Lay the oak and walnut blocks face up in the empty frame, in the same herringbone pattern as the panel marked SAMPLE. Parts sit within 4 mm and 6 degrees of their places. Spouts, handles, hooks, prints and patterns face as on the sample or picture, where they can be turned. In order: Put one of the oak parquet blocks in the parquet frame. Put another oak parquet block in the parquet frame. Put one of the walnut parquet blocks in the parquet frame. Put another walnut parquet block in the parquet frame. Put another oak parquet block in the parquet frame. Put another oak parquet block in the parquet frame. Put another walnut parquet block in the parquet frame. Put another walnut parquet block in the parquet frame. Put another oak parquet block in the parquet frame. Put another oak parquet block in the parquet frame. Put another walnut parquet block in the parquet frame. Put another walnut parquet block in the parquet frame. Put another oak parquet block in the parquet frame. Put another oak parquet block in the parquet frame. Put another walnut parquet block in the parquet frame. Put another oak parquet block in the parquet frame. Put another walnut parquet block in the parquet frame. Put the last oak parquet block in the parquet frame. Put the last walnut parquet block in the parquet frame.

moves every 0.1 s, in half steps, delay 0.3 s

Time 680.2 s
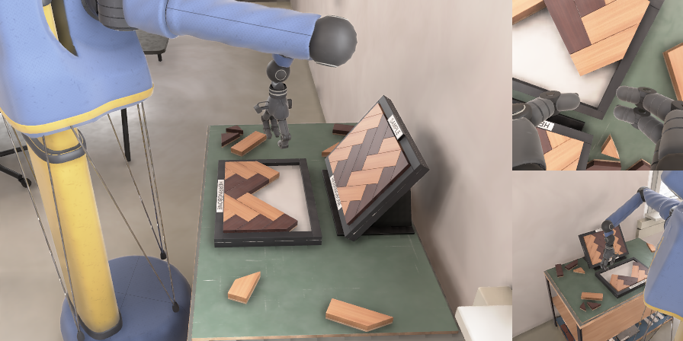C534 R515737646500600500465500594048t500464658i515534660m485534660e540611550

R520500522500502500500
R537504539500506500500
R557506560500510500500
R575508578500514500500e519504567
R583510588500516500500e520504577
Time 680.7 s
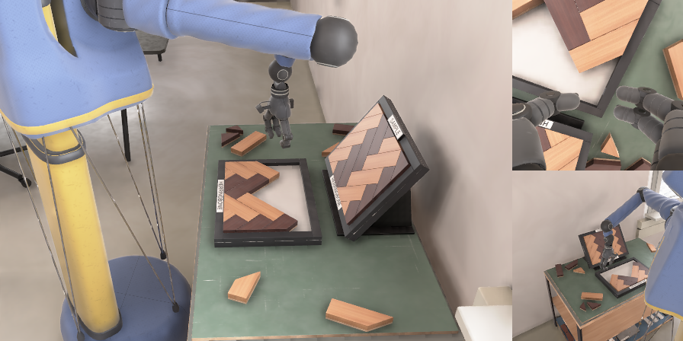C534 R519738649500600500466500594048t500464658i515534660m485534660e542612554

R590510591500518498500e519508581
R590510591500520498500e517508581
R588510591502522498500e513512581
R588510591502524498500e511512587
R590510591502524498500e507514592
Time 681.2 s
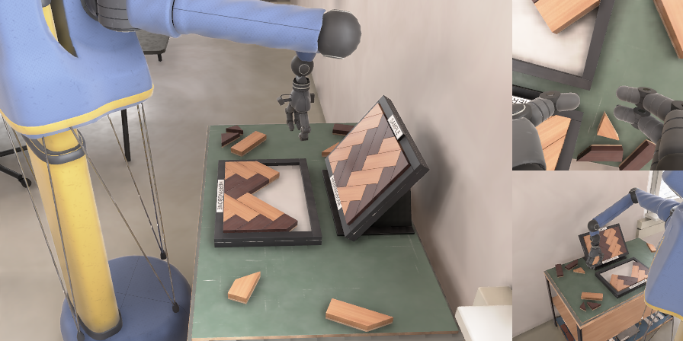C534 R541741670499600499480501598048t500464658i515534660m485534660e547613575

R590512591500524498500e504518598
R590510591500524496500e500518602
R588512589500524496500e494524601
R590510589502522498500e491524609
R588512589502520498500e483524616
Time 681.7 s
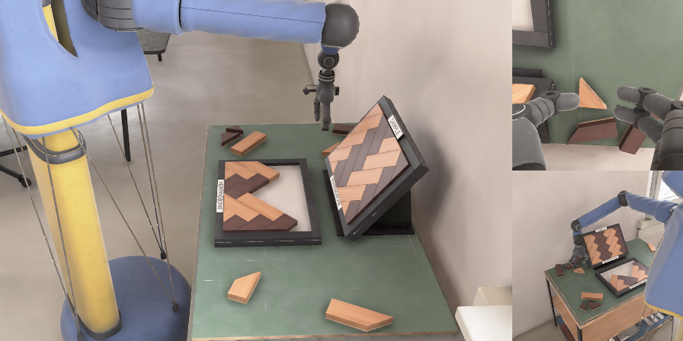C534 R568746697499600499504501600048t500464658i515534660m485534660e549616601

R581518584502516496500e480530622
R574520576500514496500e470532623
R557528558500512496500e469538607
R539532541502508496500e471538585
R522530518502504496500
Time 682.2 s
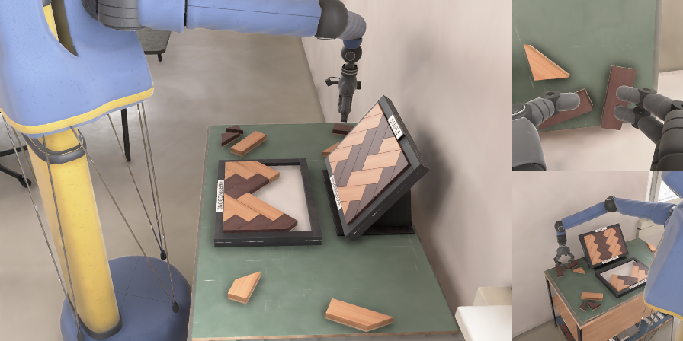C534 R591751720499600499521501598048t500464658i515534660m485534660e544622632

R506522505
R498512500
R496502500500500498500
hold
hold
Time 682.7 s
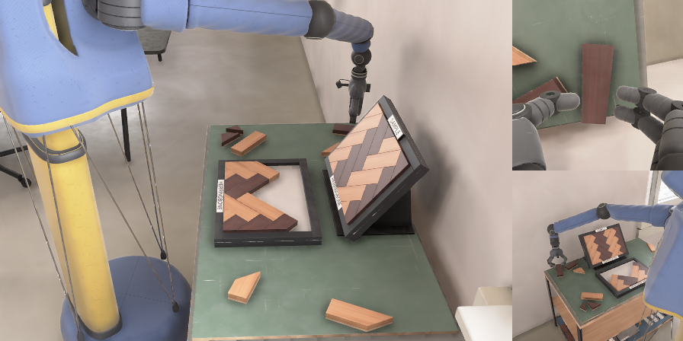C534 R597758725500600500525500597048t500464658i515534660m485534660e540628643

hold
R500510496
R502526496
R502540494500502500500
R500544496
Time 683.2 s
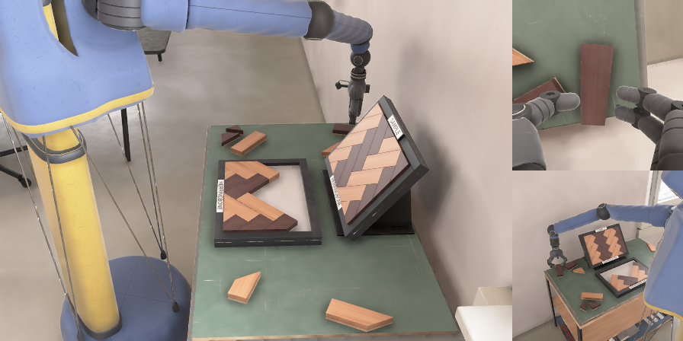C534 R597758726500600500525500597048t500464658i515534660m485534660e540628643

R498534496
R496520498
R496506498
Rt500500501
Rt500504501i500496500m500496500
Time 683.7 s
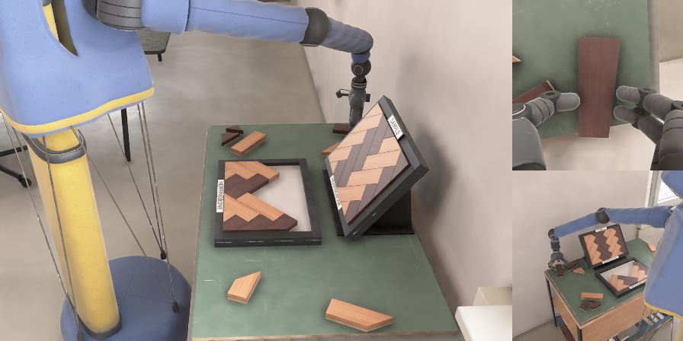C534 R598768724500600500526500597048t500464658i515534660m485534660e537635647

Ri500495500m500495500
Rt500504501i500495500m500495500
Rt500505501i500499500m500500499
Rm500501500
Rt500504501
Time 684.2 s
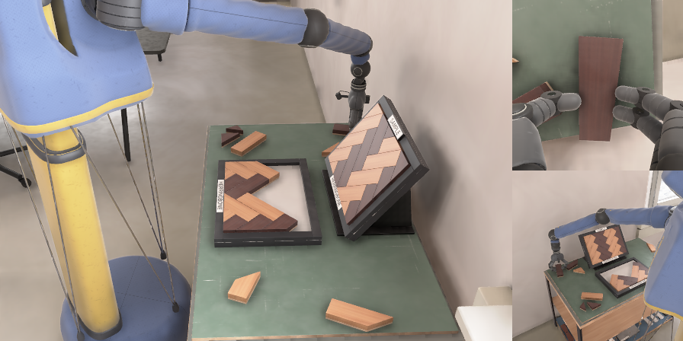C534 R598768724500600499525500597042t500467658i515532660m485532660e537635647

hold
Rt500500499i500497499m500498499
Rt500504498i500493497m500494498
Rt500508497i500490496m500491497
Rt500508497m500491497
Rt500507498i500492497m500492497
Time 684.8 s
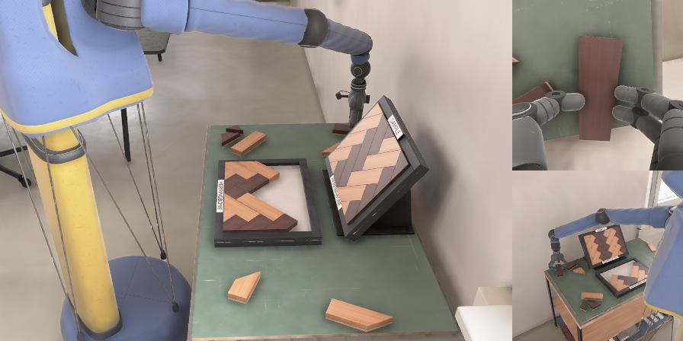C534 R598768724500600499525501597039t500470658i515532660m485532660e537635647

Rt500505500i500494499m500494499
Ri500495500
Rt500493504i500504503m500503503
Ri500505503
Rt500492503
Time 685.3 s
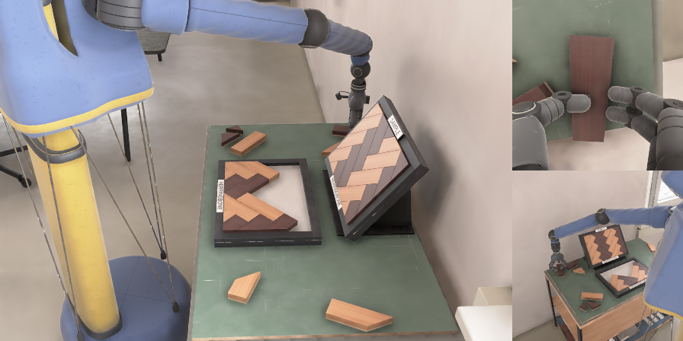C534 R598769724500600500525500597018t500480655i515521657m485521657e537635646

Rt500495502m500503501
R496496500t500496502
Rt500496502
Rt500496502
hold
